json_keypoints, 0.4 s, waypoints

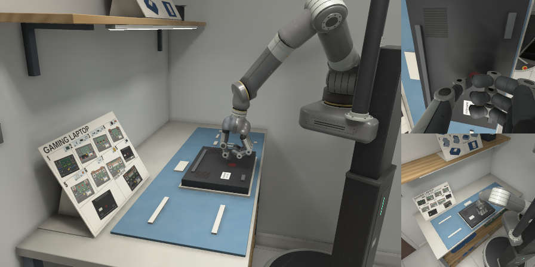R 352 330 85, 12 7 -99, -86 -49 -14, 0, tips 0 -1 179, 30 14 133, 0 14 132, -30 14 133. Base. Camera -390 1316 593, 64 -70 -32, -73 -68 2
{"arm": {"points": [337.4, 321.2, 204.1, 361.0, 334.8, 86.8, 343.8, 325.0, 83.9], "thumb": [0.0, -0.6, 178.7], "index": [30.3, 14.3, 132.7], "middle": [0.0, 14.0, 132.0], "ring": [-30.3, 14.3, 132.6]}, "base": [0.0, 0.0, 0.000]}

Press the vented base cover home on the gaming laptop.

{"arm": {"points": [337.1, 321.0, 211.6, 360.1, 334.2, 94.1, 342.9, 324.4, 91.3], "thumb": [0.0, -0.6, 176.5], "index": [30.3, 14.3, 132.8], "middle": [0.0, 14.5, 132.4], "ring": [-30.3, 14.4, 132.6]}, "base": [0.1, 0.0, 0.000]}
